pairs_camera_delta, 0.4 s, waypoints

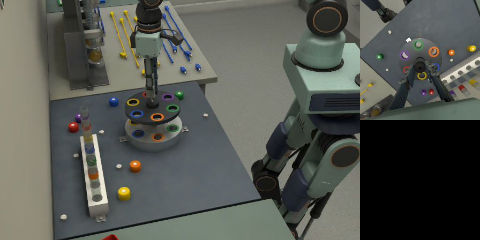R -81 -96 1268, 0 80 60, -13 59 -80, 32. Camera 853, -1 -80 -59

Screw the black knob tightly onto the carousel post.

position x=-1 y=+4 z=+1 rotation rx=+0.0 ry=+0.1 rz=+0.1 grip=-32
